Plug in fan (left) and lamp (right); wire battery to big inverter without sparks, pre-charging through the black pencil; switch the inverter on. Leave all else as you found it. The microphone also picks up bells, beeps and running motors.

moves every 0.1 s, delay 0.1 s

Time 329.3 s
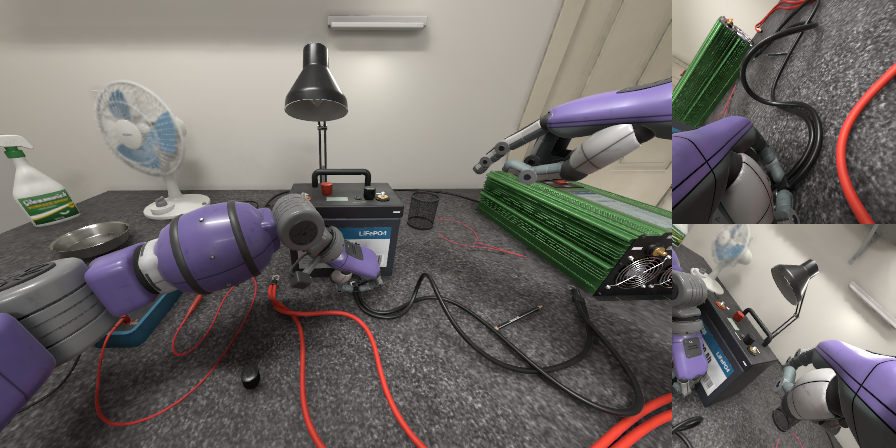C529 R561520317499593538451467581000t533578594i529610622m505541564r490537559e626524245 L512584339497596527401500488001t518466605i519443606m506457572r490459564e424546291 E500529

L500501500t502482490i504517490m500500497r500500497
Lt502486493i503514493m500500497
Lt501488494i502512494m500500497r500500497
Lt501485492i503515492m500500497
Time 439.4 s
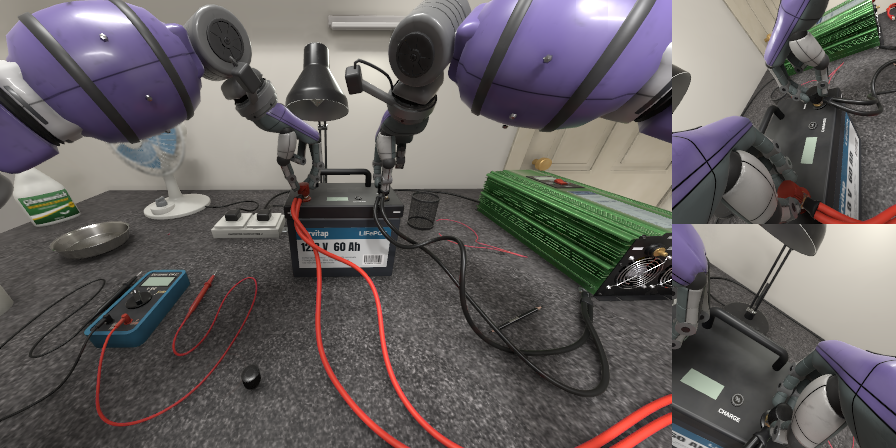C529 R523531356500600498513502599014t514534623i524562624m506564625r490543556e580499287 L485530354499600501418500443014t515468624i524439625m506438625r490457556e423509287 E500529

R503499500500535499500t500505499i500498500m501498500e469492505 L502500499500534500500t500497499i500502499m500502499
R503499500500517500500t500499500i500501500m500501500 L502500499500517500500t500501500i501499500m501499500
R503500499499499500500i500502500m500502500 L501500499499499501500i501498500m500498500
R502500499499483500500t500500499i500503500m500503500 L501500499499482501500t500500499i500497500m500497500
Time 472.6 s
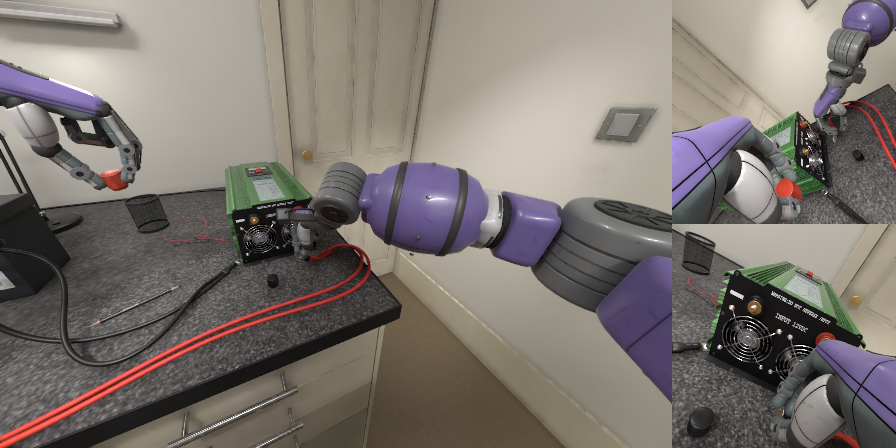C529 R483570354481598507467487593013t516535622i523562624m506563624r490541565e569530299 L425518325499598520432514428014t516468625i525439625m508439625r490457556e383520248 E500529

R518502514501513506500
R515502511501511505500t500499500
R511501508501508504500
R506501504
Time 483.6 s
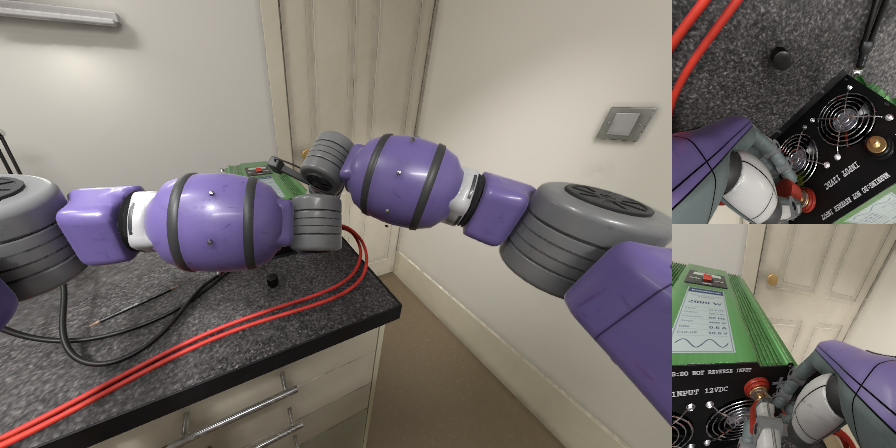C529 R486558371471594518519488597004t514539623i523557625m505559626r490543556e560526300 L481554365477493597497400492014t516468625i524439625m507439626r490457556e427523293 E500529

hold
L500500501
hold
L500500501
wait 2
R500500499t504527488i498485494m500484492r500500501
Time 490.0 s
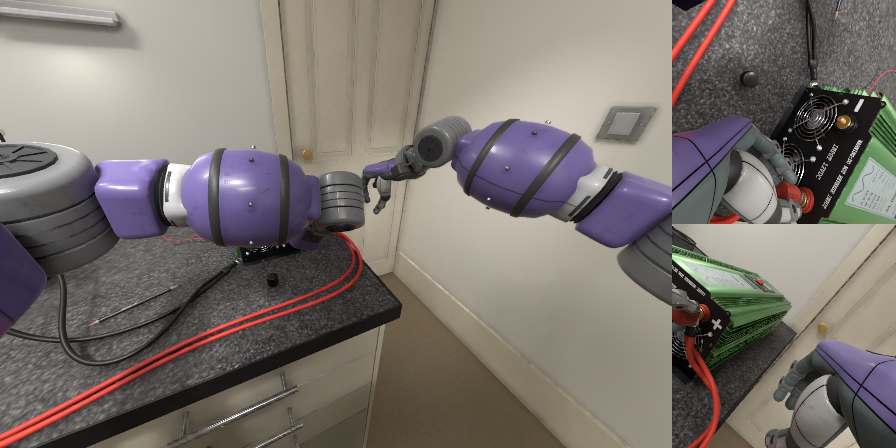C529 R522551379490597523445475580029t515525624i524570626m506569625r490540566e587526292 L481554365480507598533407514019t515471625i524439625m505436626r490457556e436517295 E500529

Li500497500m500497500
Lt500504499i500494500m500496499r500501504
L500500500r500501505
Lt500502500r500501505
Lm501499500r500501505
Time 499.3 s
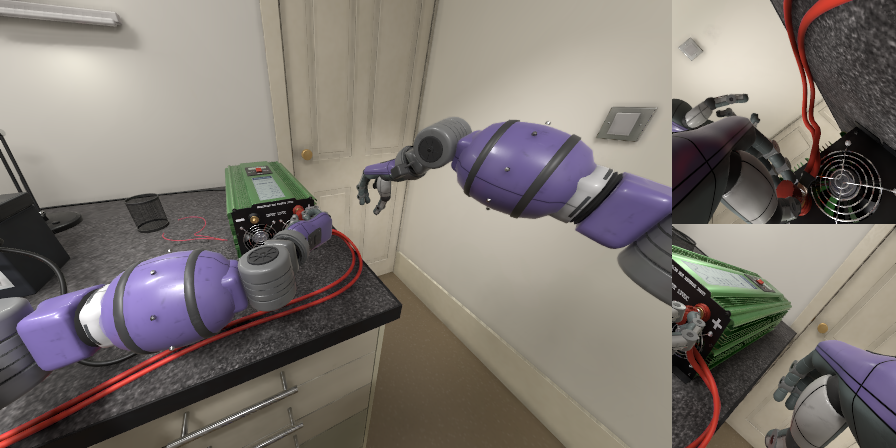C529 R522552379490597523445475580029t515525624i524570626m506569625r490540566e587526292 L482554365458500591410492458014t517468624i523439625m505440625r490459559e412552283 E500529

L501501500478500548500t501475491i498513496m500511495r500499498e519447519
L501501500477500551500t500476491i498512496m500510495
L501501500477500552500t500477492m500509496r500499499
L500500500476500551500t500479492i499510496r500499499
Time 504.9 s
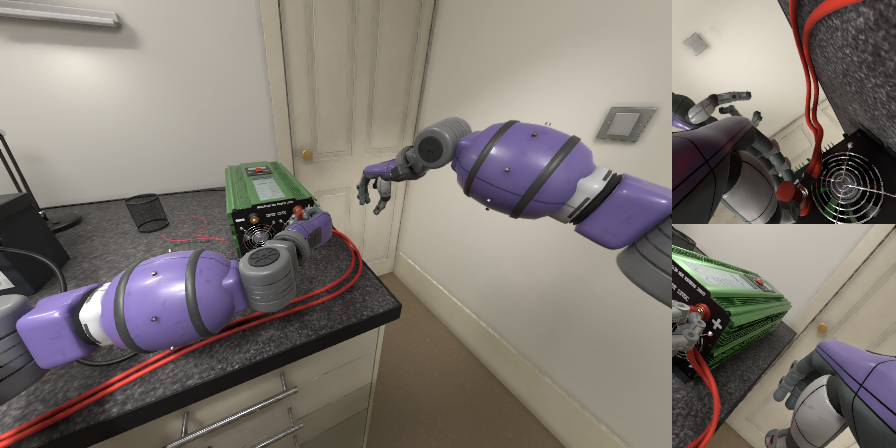C529 R522552379490597523445475580029t515525624i524570626m506569625r490540566e587526292 L482554366458501591409500458015t514469624i523439624m507439625r490460564e412552282 E500529

Lt504477492r500500497
L500501500498500504500t504476491i498512496m499513494r500500497
L500501500495500511500r500500497
L500501500490500523500t503476491i499511496m500512494r500499497
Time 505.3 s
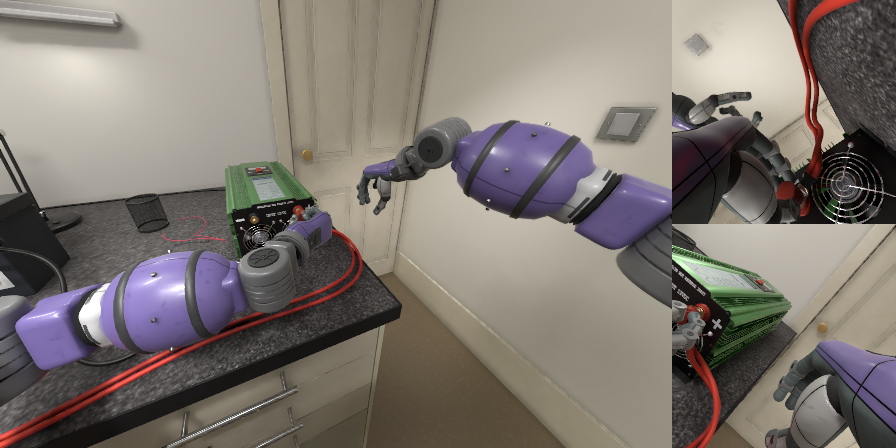C529 R522552379490597523445475580029t515525624i524570626m506569625r490540566e587526292 L482554366458500591409495458015t515469624i523439625m506440625r490460560e412550283 E500529

L500501500484500538500t503477492m500511495r500499497
L500501500479500548500
L500501500476500552500e531446519
L500501500476500552500t503476491r500499499
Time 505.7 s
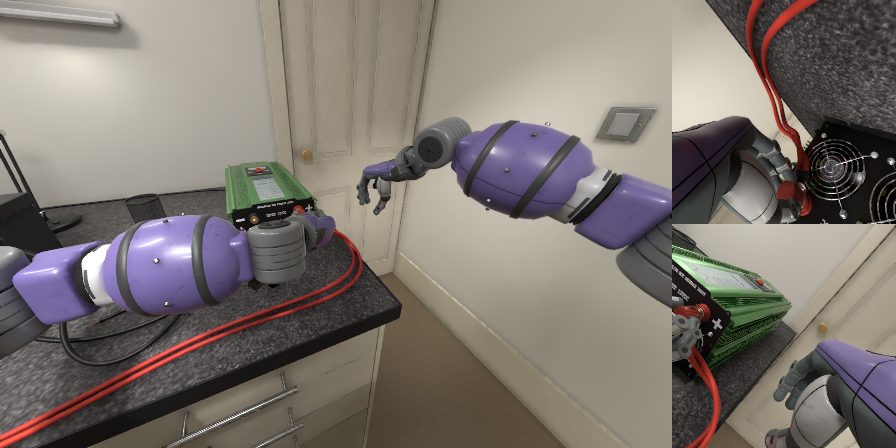C529 R522552379490597523445475580029t515525624i524570626m506569625r490540566e587526292 L482554366458499591424446464015t516469624i524440625m506440625r490459557e416536288 E500529

L500501500477500552500
L500501500477500550500
L500501500477500551500
L500500500477500552500t502477492i498509497r500499500
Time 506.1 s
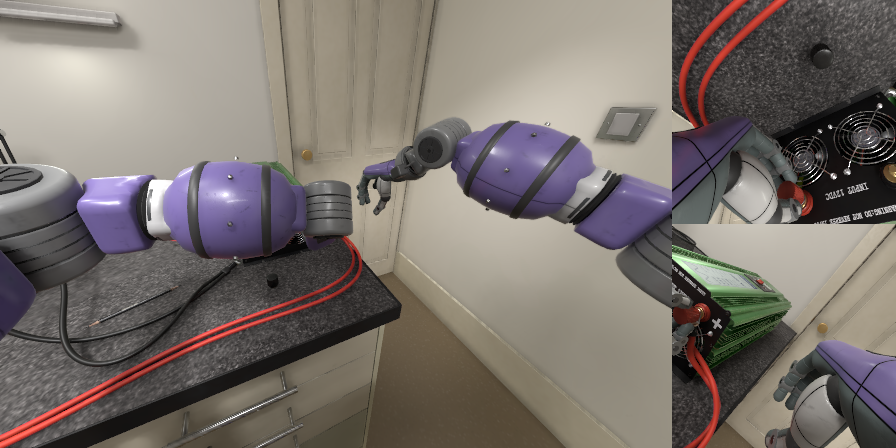C529 R522552379490597523445475580029t515525624i524570626m506569625r490540566e587526292 L482554366459500591484402492015t516470624i524440625m506440625r490458556e434520295 E500529

L500500500478500550500
L500500500481500542500t501488497i499505499m499505498e547496501
L500500500488500527500t499500500i500501500m500501500r500501500
L500500500496500509500t499501500i500499500m500499500
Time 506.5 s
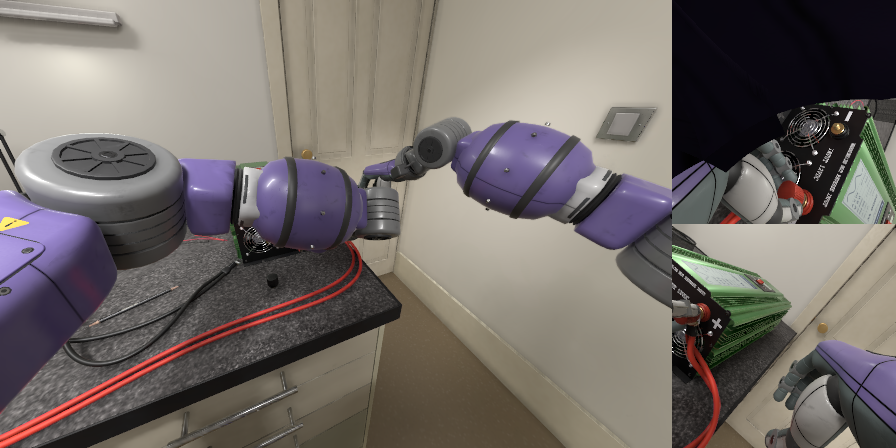C529 R522552379490597523445475580029t515525624i524570626m506569625r490540566e587526292 L481554366459500591552418524015t517470624i524439625m506440625r490457556e456516297 E500529

L500500500503500494500t499502500m501498500
L500500500510500477500i500498499m500498499
L500500500517500461500t500502500i500498500m500498500
L500500500521500451500i500498500m500498500
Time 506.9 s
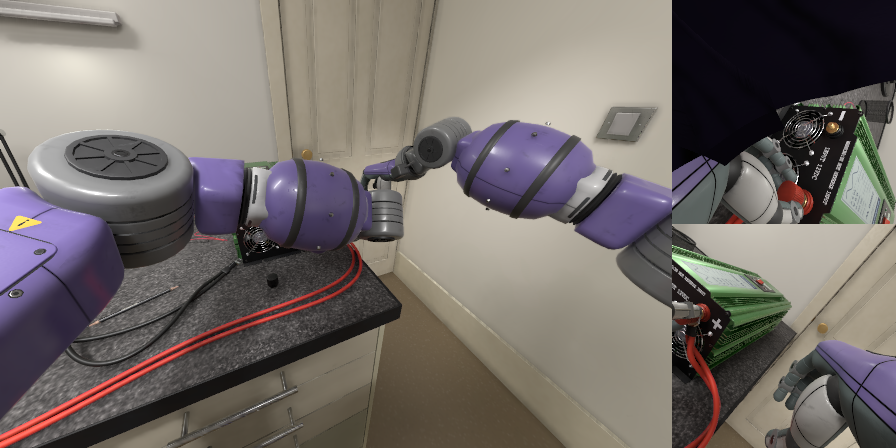C529 R522552379489597523445475580029t515525624i524570626m506569625r490540566e587526292 L482554365458500591541411519020t516472624i524437625m507437625r490458556e450516297 E500529

L500500500522500448500e444511494
L500500500523500447500t499500500i500499500m500498500r500501504
L500500500523500448500i500498500m500498500r500501505
L500500500523500448500t499499500r500501505
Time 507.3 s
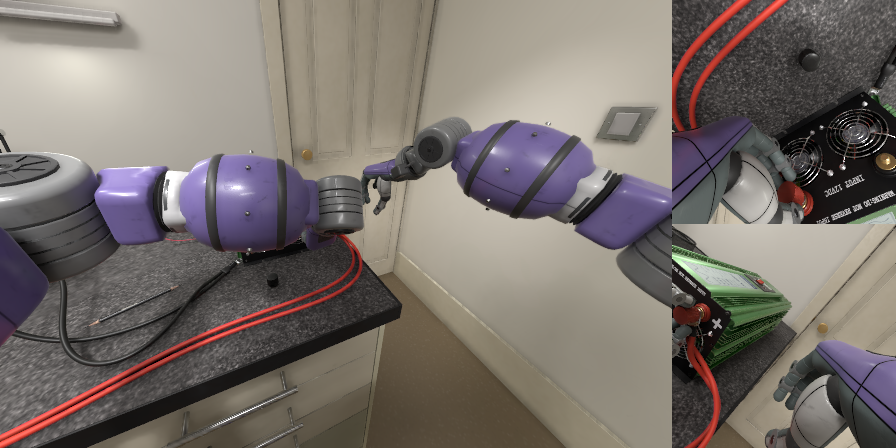C529 R522552379490597523445475580029t515525624i524570626m506569625r490540566e587526292 L482554365458500591478403490023t516474624i524436625m507435625r490458557e433520294 E500529

L500500500523500448500r500501506
L500501500523501449500t500495500i500504500m500505500r500501505e464546481
L500501500523501450500t500495500
L500501499519501458500t500495500
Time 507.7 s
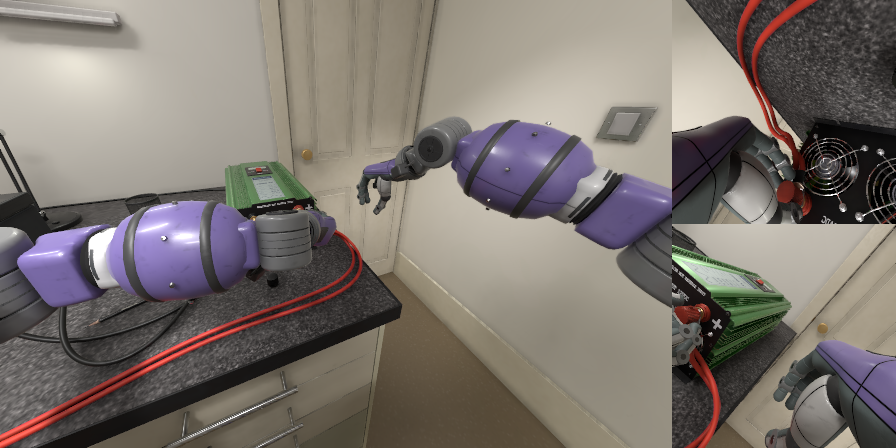C529 R522552379490597523445475580029t515525624i524570626m506569625r490540566e587526292 L482554366457501590420452463022t515472624i524435625m507435625r490460565e415537288 E500529

L500501499512501474500t501494499i499501500m500502499
L501501500505500491500t503481494i498507498m499509496r500499498
L501501500499500506500t504470487i497513495m499515492r500500497
L501500500491500522500t504469486i498514494m499516492r500500497e504472509
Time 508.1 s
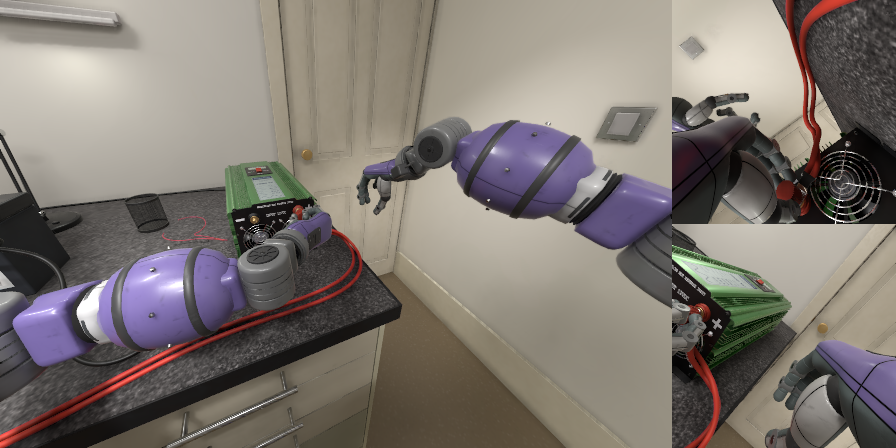C529 R522552379490597523445475580029t515525624i524570626m506569625r490540566e587526292 L481554366458501591409496458016t514469624i524438625m506437625r490460565e412551283 E500529

L501500500483501538500i498515495m499516493r500500497
L502501500479501548500t504468486i498516495m499517493r500500497
L502501500477500553500r500500497
L501501500476500552500t503470487i498514495m500514493r500499497e540452517
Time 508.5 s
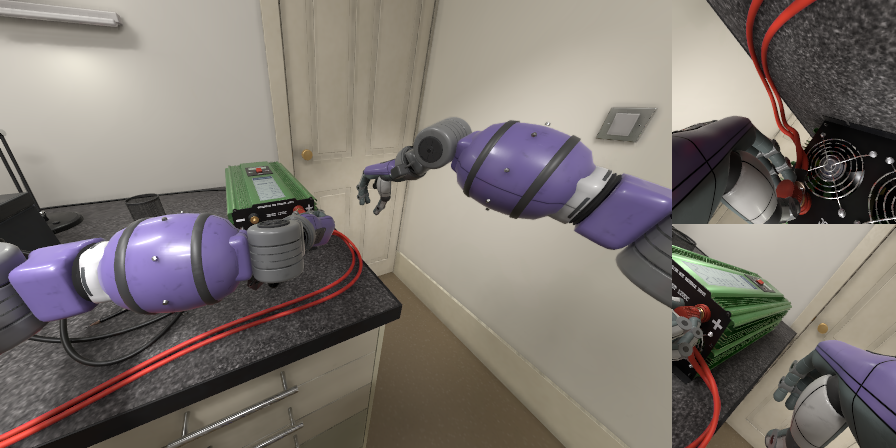C529 R522552379490597523445475580029t515525624i524570626m506569625r490540566e587526292 L481554366458499591423447465014t516468624i524439625m506439625r490460561e416535288 E500529

L501501500476500552500t502474490i498510496m500511495r500499497
L501501500476500552500t500480493i498508497m500508496
L500501500476500553500t500484495i499506498m500506497r500499498
L500501499477500552500t499486496i499505499m500505498
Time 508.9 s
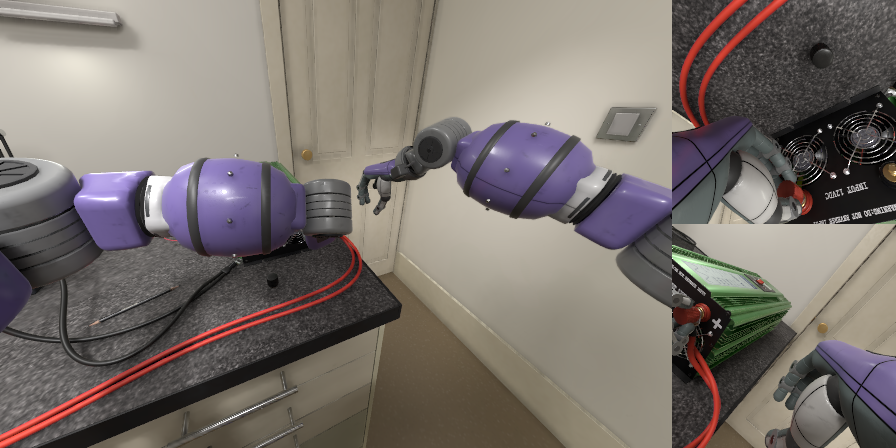C529 R522552379490597523445475580029t515525624i524570626m506569625r490540566e587526292 L482554366459500591484401493015t516469624i524439625m506439625r490459557e434519295 E500529

L501501499477500552500t499486496r500499499
L501501500481499542500t499493498i499502499m500503499
L501500500488499527500t500499500i500500499m500501500r500501501
L500501499496500510500t500501500i500499500m500499500r500501501
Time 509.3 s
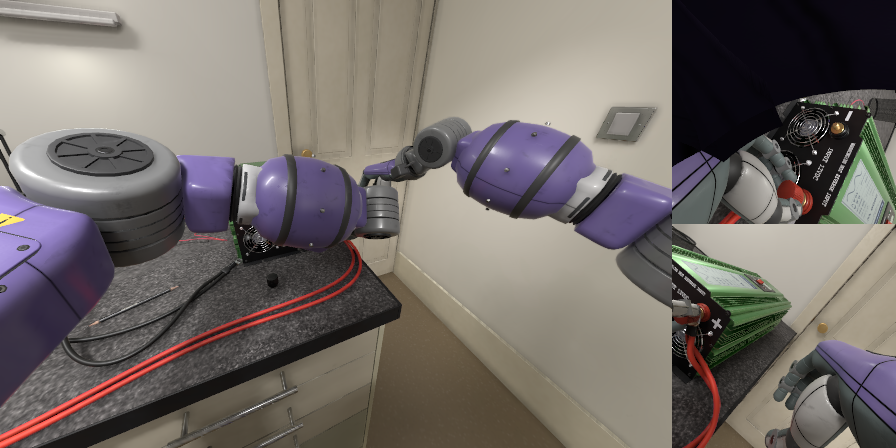C529 R522552379490597523445475580029t515525624i524570626m506569625r490540566e587526292 L481554366459501591551417524016t516470624i524438625m506439625r490458556e456515297 E500529

L500501499503500494500t499501500i500499500m500498500
L500500500510500478500t499502499i500498500m500498499e480496500
L500500500516500462500t500502500i500497500m500497500
L499500500521500451500t500502500m500497500
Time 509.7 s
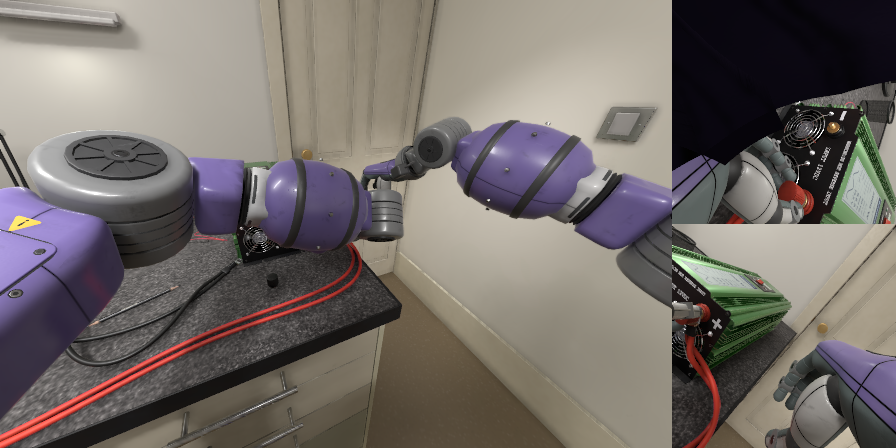C529 R522552379490597523445475580029t515525624i524570626m506569625r490540566e587526292 L482554366458500591547415522020t516472625i524437625m506437625r490458557e455515297 E500529

L499500500522500449500r500500502
L499500500523500448500t499500500r500501505
L500500500522500449500r500501506e448525488
L500500500523500448500t499499500r500501505
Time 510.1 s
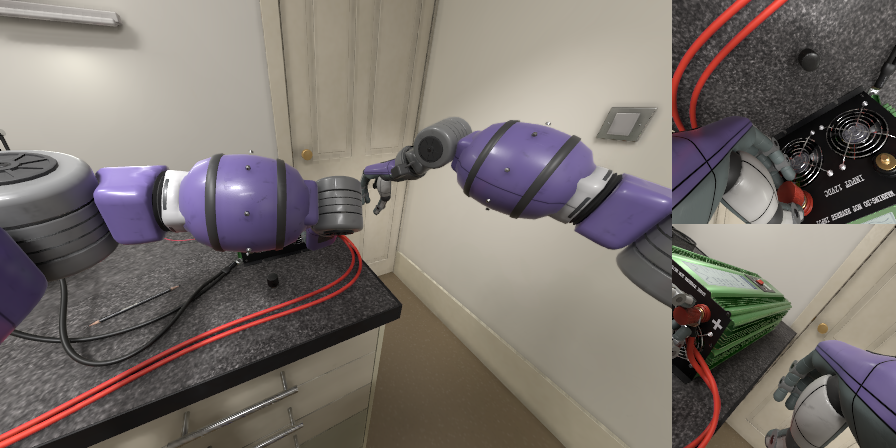C529 R522552379489597523445475580029t515525624i524570626m506569625r490540566e587526292 L482554365458500591469406486025t516474625i524434625m507434625r490459560e427523293 E500529

L500500500523500448500r500500504
L500501500523500448500t500494500i500505500m500505500r500500503
L500500500523500449500e474553481
L500500500519501458500t500499500m500505500
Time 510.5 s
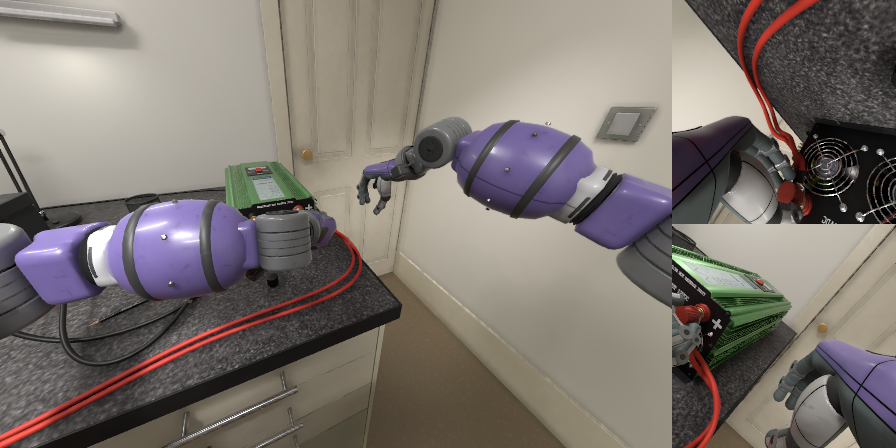C529 R522552379490597523445475580029t515525624i524570626m506569625r490540566e587526292 L482554366457501590420452463022t515472625i524435625m507435625r490460565e415536288 E500529

L500501500513501474500t501490497i499502499m500503498r500500499
L500501500507500487500t503478492i498508497m499508495r500500497
L500501500503500495500t504470487i498512495m499512493
Lt505470487i498513495m499513494r500500497
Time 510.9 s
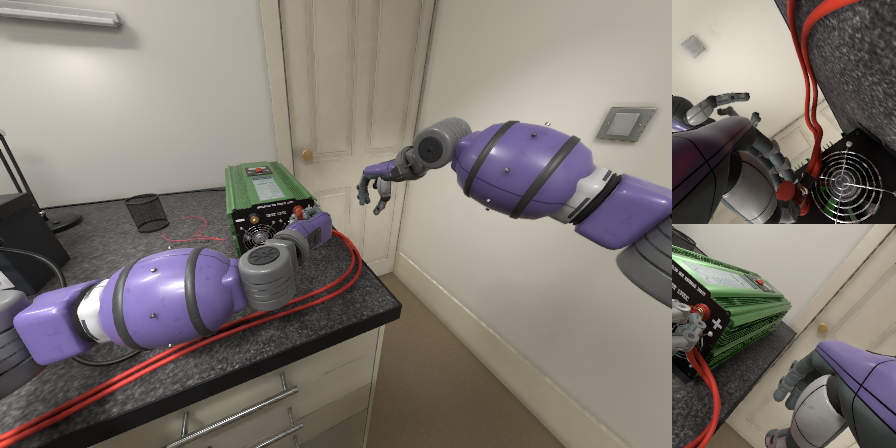C529 R522552379490597523445475580029t515525624i524570626m506569625r490540566e587526292 L481554366458501591409498458016t514469624i523438625m506438625r490460565e412551283 E500529

Lt505469486i498514494m499514493r500500497
hold
L502501500499500504500r500500497
L502500500496500511500e501485505
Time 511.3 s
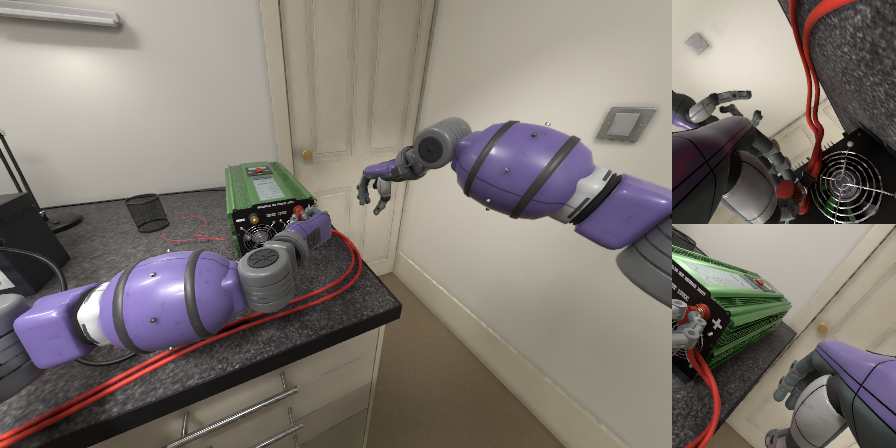C529 R522552379490597523445475580029t515525624i524570626m506569625r490540566e587526292 L481554366458500591409500458014t514467624i524439624m505438624r490460561e411551282 E500529

L502500500490500524500t505471487m500513494r500499497
L502501500483500539500
L502501500478500548500
L502502500476500552500t503472488i498514495m501511495r500499498e532445518
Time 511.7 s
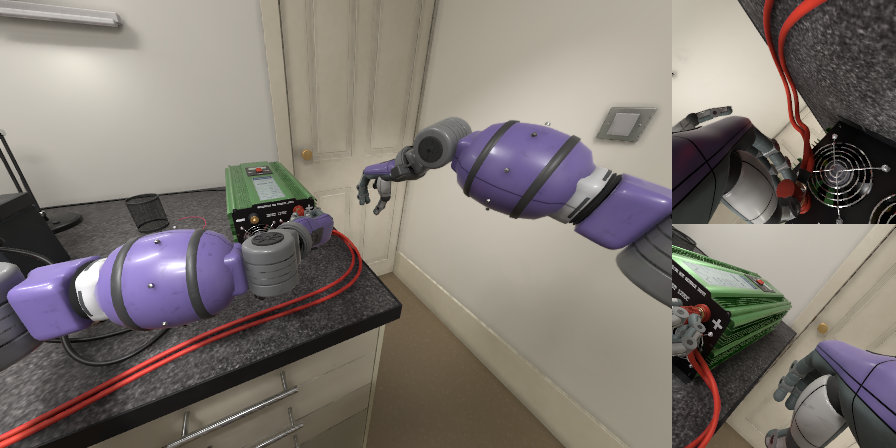C529 R522552379490597523445475580029t515525624i524570626m506569625r490540566e587526292 L481554366458499591415465460014t516468624i524438624m505439624r490459558e413540286 E500529

L501502500476500553500
L501502500475500554500
L500502499475500553500
L500502499476500553500t501472488i497512495r500499500
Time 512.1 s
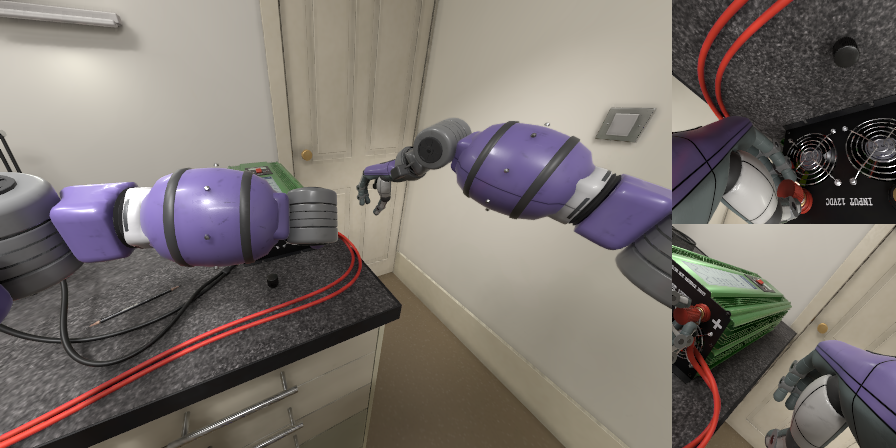C529 R522552379490597523445475580029t515525624i524570626m506569625r490540566e587527292 L482554366458499591466407483014t516468624i524439624m506439624r490458556e429521293 E500529

L500502499476500553500
L500502499476500552500t501473489i498512496m499510495
L500501499480499543500t500486496i499506499m500505498
L500501499487499528500t500499500i501500500m501500500r500501500
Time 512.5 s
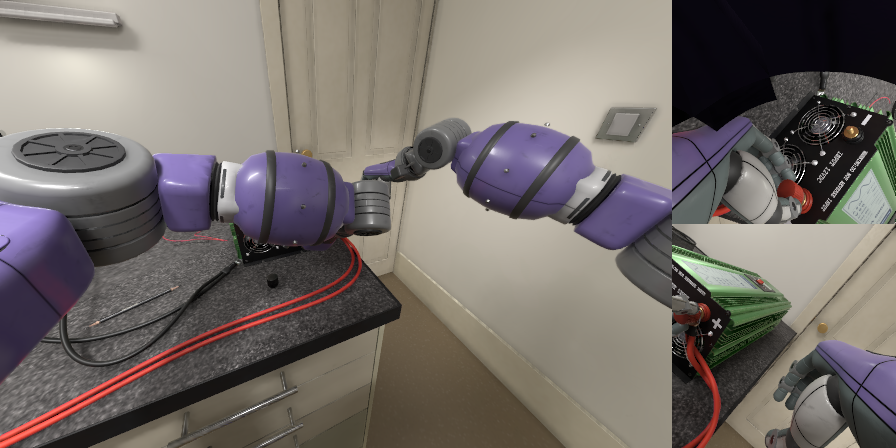C529 R522552379490597523445475580029t515525624i524570626m506569625r490540566e587527292 L482554366459500591539409517014t516468624i523438624m506439624r490457556e451515297 E500529

L500501499495500511500t500501500i500499500m500499500
L500500499502500495500t500501500i500499500m500498500e496496499
L499500499509500478500t499501500i500498500m500498500
L500501500516500462500m500498500
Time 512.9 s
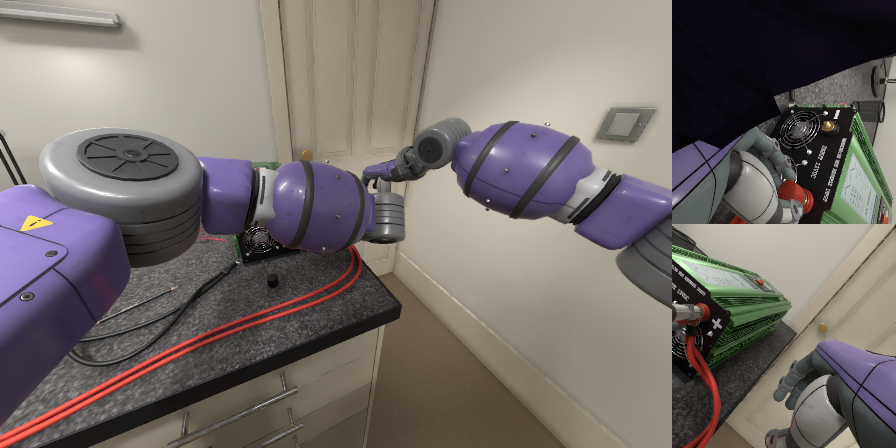C529 R522552379490597523445475580029t515525624i524570626m506569625r490540566e587526292 L482554366459501591555421526019t516471624i524437625m506438625r490458556e458515297 E500529

L499500500521499452500t500500499
L499500500523499449500i500501500
L499500500523500448500t501500499e444516491
L500500500523501448500
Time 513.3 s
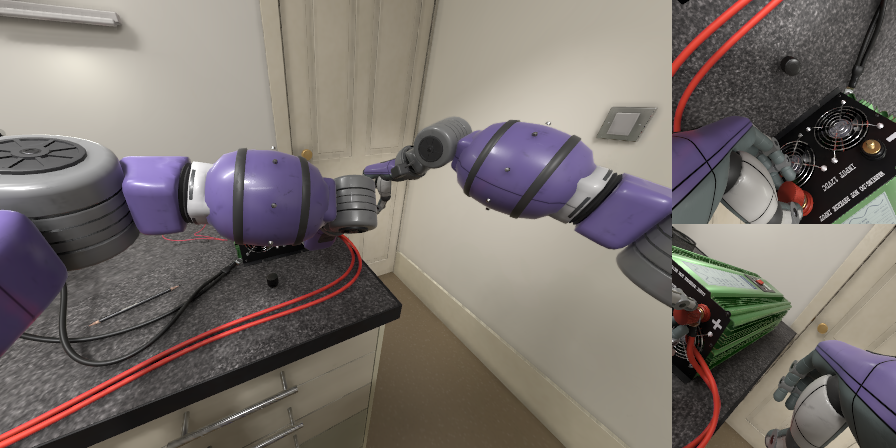C529 R522552379489597523445475580029t515525624i524570626m506569625r490540566e587527292 L482554366458500591488401494022t516473624i524436625m506436625r490458556e433518294 E500529

L500500500523501447500
L500500500523500447500
L500500500523500448500t499502501i500503501m500503501r500502510
L500500500523500450500e475552482
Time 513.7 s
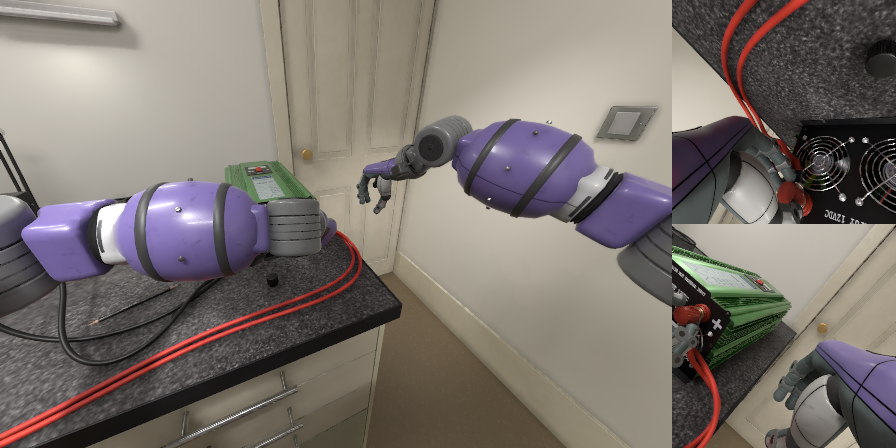C529 R522551379490597523445475580029t515525624i524570626m506569625r490540566e587526292 L482554366458501591430436468021t516473624i524436625m506436625r490458556e418530289 E500529

L500501500519500459500t499500500i500499500m500499500
L500501500513501473500t500489498i499504498m500503498r500500501
L500501500506501490500t502477493i498509496m499509495r500499498
L500500500499500506500t503468487i497515494m499515493r500500497
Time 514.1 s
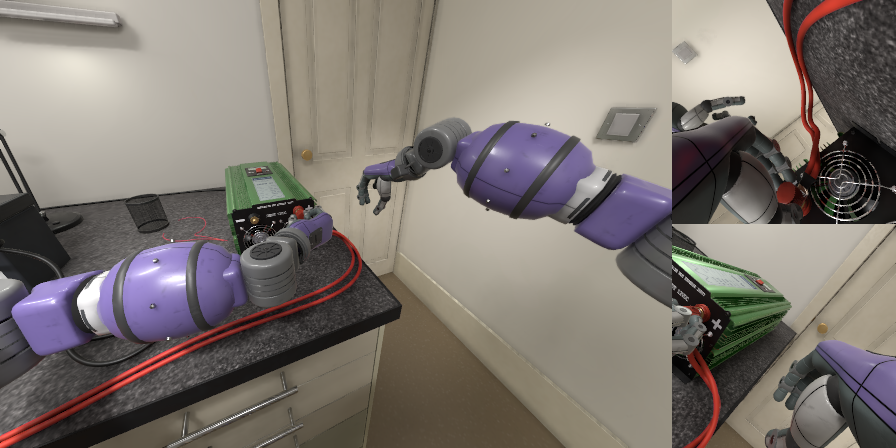C529 R522552379490597523445475580029t515525624i524570626m506569625r490540566e587527292 L482555366458501591409495458019t515472624i524438625m506437625r490460565e412548283 E500529

L500500500491500522500t504469486i497516494m499515493r500500497
L501500500483500538500t503470487r500500497e511455514
L501500500479500549500r500500497
L501500500477500552500r500500497
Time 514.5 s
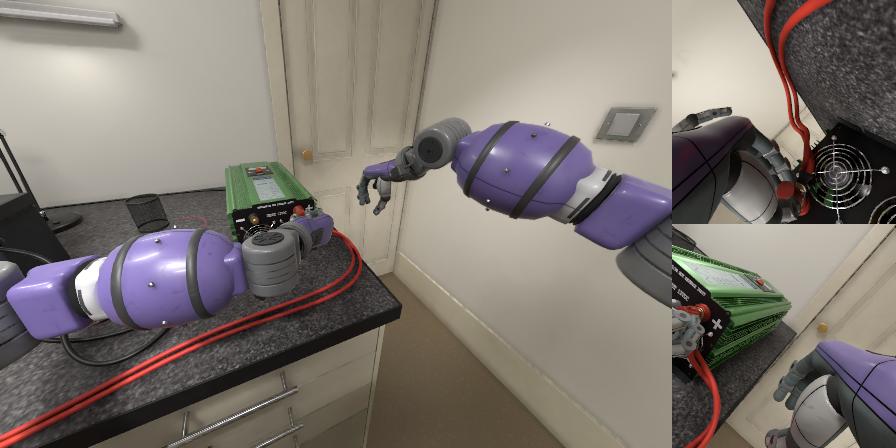C529 R522552379490597523445475580029t515525624i524570626m506569625r490540566e587526292 L482554366458500591415465461014t517468623i523440625m505439624r490460561e414539286 E500529

L501500500477500552500t501470487r500499497
Re500501500 L501500500476500552500e548460514
L501501500477500551500
L501501500476500552500t500471487m500513494r500499498
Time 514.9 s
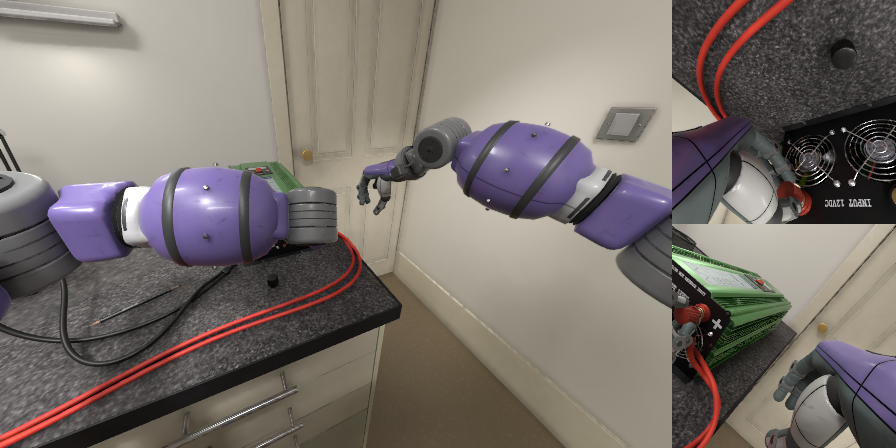C529 R522552379490597523445475580029t515525624i524570626m506569625r490540566e587527292 L481554366458500591466407484014t517468623i523440625m505440624r490459558e429520293 E500529

L501501500477500552500
L501501500478500551500t500472488i499514495r500499499
L501501500481500543500t499485495i499507497m501506497
L501501500488499527500t501500500i499500500m501500500r500501501e532500499
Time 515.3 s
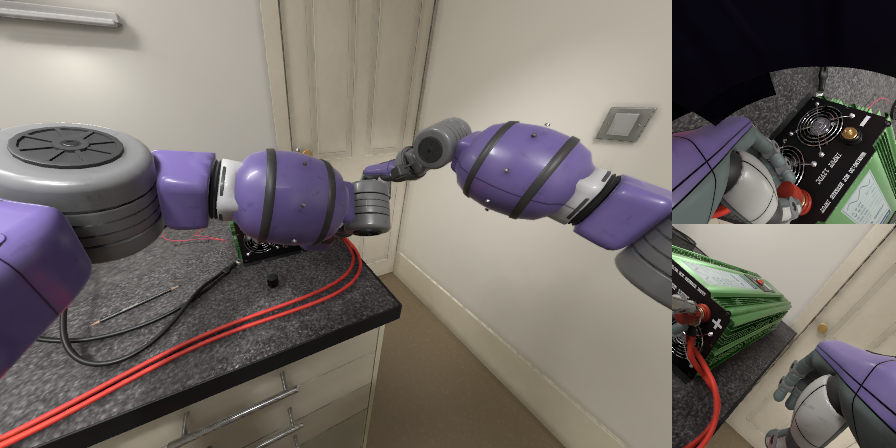C529 R522552379490597523445475580029t515525624i524570626m506569625r490540566e587527292 L481554366459500591539410518014t517468623i523440625m505440624r490458556e452514297 E500529

L501501500495500510500t500501500i499499500m500499500r500501501
L501501500502500494500t499501500i500499500m499498500
L500501500510500478500t499501500i500499500m499498500
L500501500517500462500t499501500i500499500
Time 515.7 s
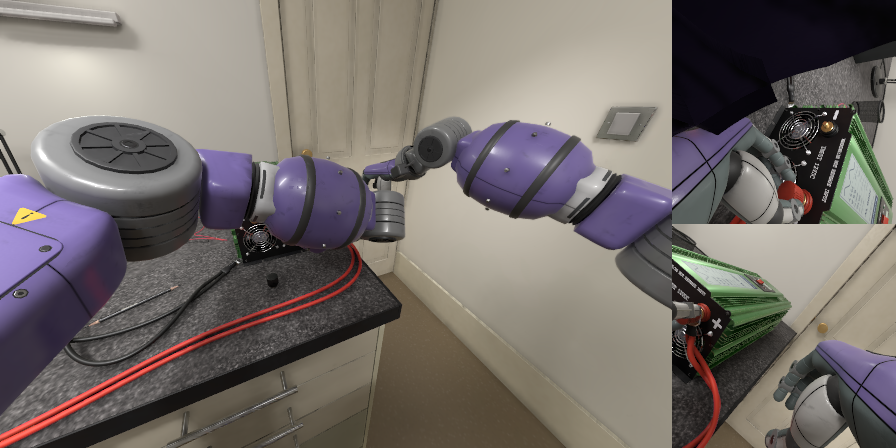C529 R522552379490597523445475580029t515525624i524570626m506569625r490540566e587527292 L482554366459501591555421526018t518471624i523438625m505438624r490458557e458513296 E500529

L500500501521500451500i499499500
L499500500522499448500
L499500500523499447500t500500499
Re500499500 L500500500523500448500e446524489
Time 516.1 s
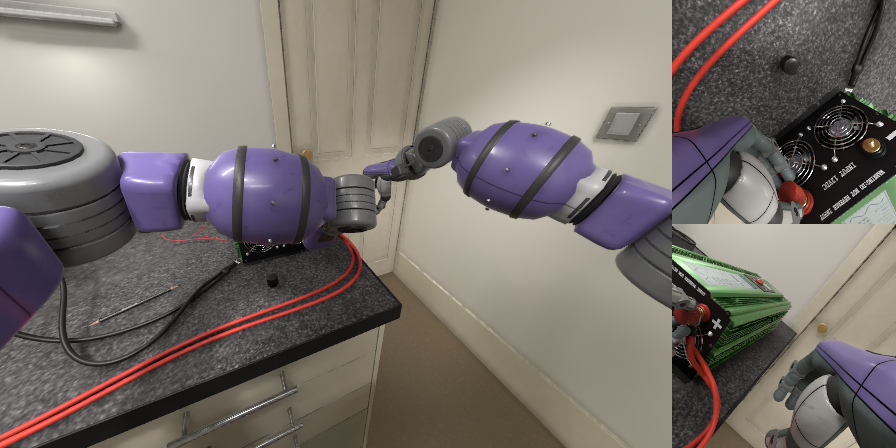C529 R522552379489597523445475580029t515525624i524570626m506569625r490540566e587527292 L482554366458501591497400499021t517472624i522436625m505437624r490458557e439516295 E500529

L500500500523500448500
L500501500523500448500
L499501500523500449500t498498501i502503500m502503501r500501509
L499501500523500450500e473552482
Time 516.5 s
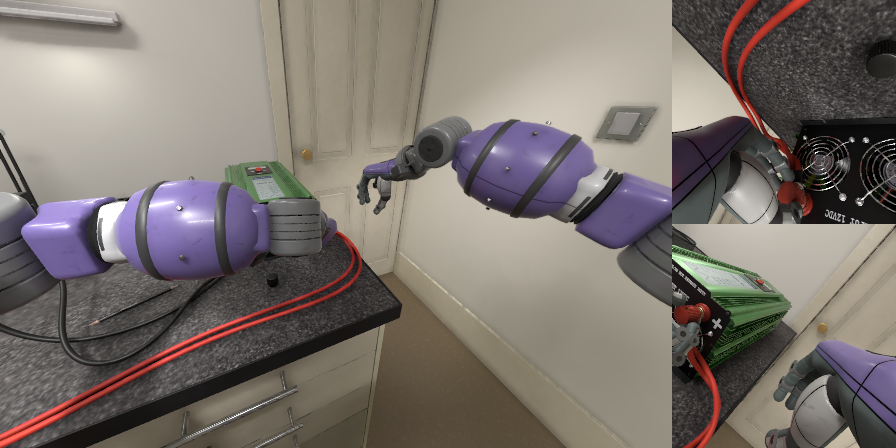C529 R522551379490597523445475580029t515525624i524570626m506569625r490540566e587526292 L482554366457501591425444465021t516473623i522436625m505437625r490459557e415534288 E500529

L500500500519500459500t499498501i501503500r500501507
L500500500513501473500t501500500i500499500m500501499
L500501500507501486500t502488496i499505498m499507496r500500499
L500501500503500495500t503475491i498511496m499513494r500500497
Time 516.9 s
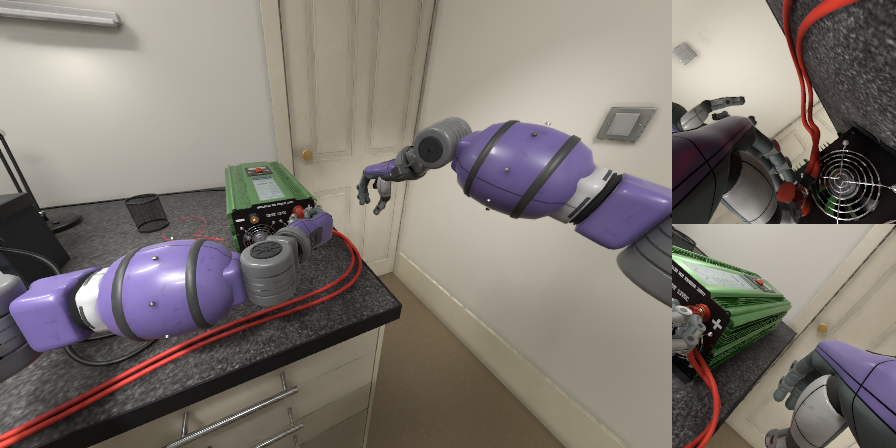C529 R522552379490597523445475580029t515525624i524570626m506569625r490540566e587526292 L482554366458501591409494458019t515472624i524438625m507438626r490460566e411547284 E500529

Lt504467486i497516494m499517492
Lt504469487r500500497
Li497516494m499516492r500500497
L500500500499500504500t504469486
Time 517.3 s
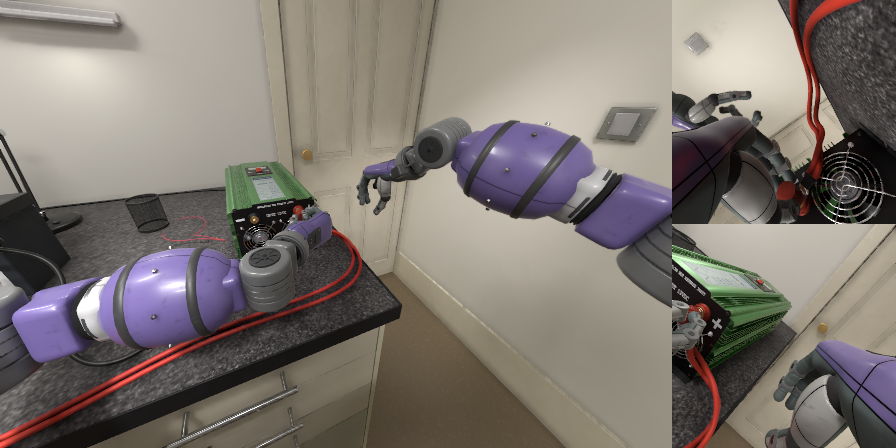C529 R522552379490597523445475580029t515525624i524570626m506569625r490540566e587526292 L482554366458501591409499458014t515469623i523440624m506439625r490460563e411549283 E500529

L500500500496500511500r500500497
L500500500490500523500t504470487i498515494m500515493
L501500500483500538500t503472488r500499497e512453514
L501500501479500548500t502473489i498514495m501514494
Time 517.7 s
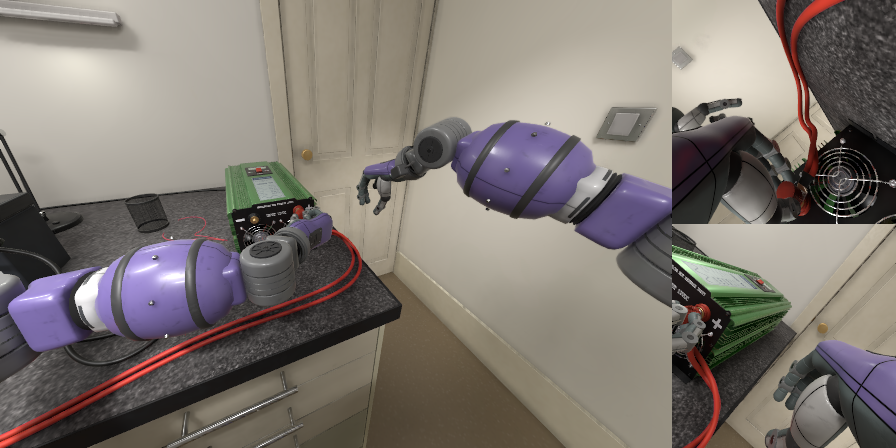C529 R522552379490597523445475580029t515525624i524570626m506569625r490540566e587526292 L481554366458500591411481459014t516468623i523440625m504440625r490460559e412544285 E500529

L500500500477500551500t501477491i498511496m501511495r500499498
L500500500476500552500t501475491i498512496r500499499
L500501501476500551500t500477491i498512496
L500501500476500552500t500478492i498511496m500510495r500499499
